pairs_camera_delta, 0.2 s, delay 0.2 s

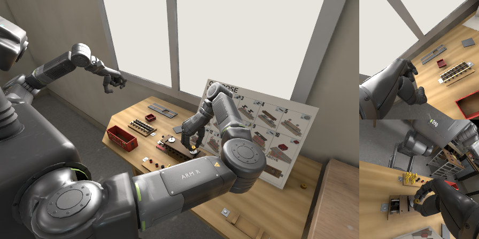R 54 105 727, 3 83 55, -94 21 -27, 10, tips 15 33 125, 23 59 125, 7 57 125, -10 43 56, -22 42 51. L -307 -137 907, 4 83 56, -65 45 -62, 23, tips 17 -20 106, 17 -74 107, 6 -44 74, -10 -40 66, -21 -39 59. Base. Camera 586, -3 -82 -56

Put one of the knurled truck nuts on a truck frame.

R: position x=+1 y=+5 z=+3 rotation rx=+0.1 ry=+0.0 rz=-0.1 grip=-10 thumb thumb_x=+0 thumb_y=+13 thumb_z=-4 index index_x=-1 index_y=-4 index_z=-1 middle middle_x=-1 middle_y=-8 middle_z=-4 ring ring_x=-1 ring_y=+0 ring_z=-1 little little_x=+1 little_y=-1 little_z=+1 | L: position x=+0 y=+0 z=+0 rotation rx=+0.1 ry=+0.0 rz=+0.0 grip=+1 thumb thumb_x=+0 thumb_y=+1 thumb_z=+0 index index_x=+0 index_y=+0 index_z=+0 middle middle_x=+0 middle_y=+0 middle_z=+0 ring ring_x=+0 ring_y=+0 ring_z=-1 little little_x=+0 little_y=+0 little_z=+0 | base forward=+0 left=+0 turn_left=+0.0
